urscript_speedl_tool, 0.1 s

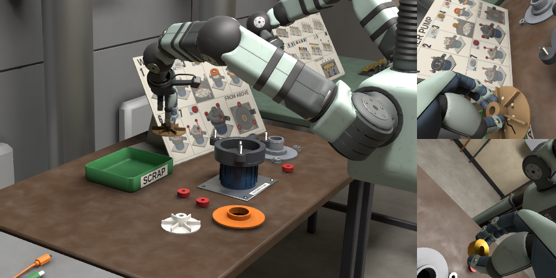R 233 464 1802, 1 100 1, 81 -1 -59, 19, tips 13 23 104, 20 54 105, 6 56 105, -9 36 46. L -78 491 1603, 1 100 0, -7 0 -100, 16, tips 13 -24 104, 20 -52 106, 5 -53 105, -8 -36 47. Base. Camera 643, 1 32 95, 100 -3 0

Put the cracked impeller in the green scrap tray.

speedl(in_tool([0.000, 0.000, 0.000, 0.00, 0.00, 0.00]), a=5) # right
rq_move(240) # right
set_thumb([0.000, 0.000, 0.000]) # right
set_index([0.000, 0.000, 0.000]) # right
set_middle([0.000, 0.000, 0.000]) # right
set_ring([0.000, 0.000, 0.000]) # right
speedl(in_tool([-0.187, -0.012, 0.125, 0.00, 0.00, 0.00]), a=5) # left
rq_move(251) # left
set_thumb([0.000, 0.000, 0.000]) # left
set_index([0.000, 0.000, 0.000]) # left
set_middle([0.000, 0.000, 0.000]) # left
set_ring([0.000, 0.000, 0.000]) # left
set_base([0.000, 0.000, 0.00])
